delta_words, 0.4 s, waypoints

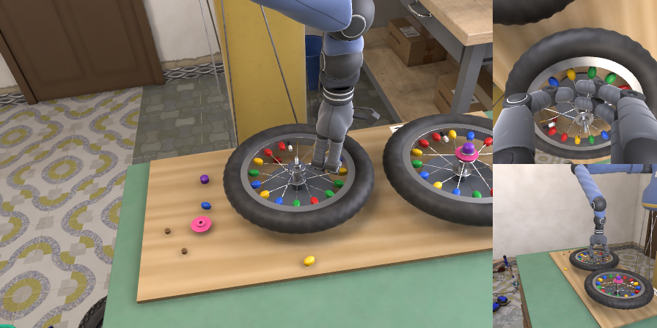R 119 683 736, -5 100 1, -42 -1 -91, 2, tips 0 -14 158, 15 11 159, -15 11 159. Camera 789, -8 67 74, 99 11 0

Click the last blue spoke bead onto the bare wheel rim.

R left 73 up 37 near 6 cw 27 open 19t500491501i500510501m500511501
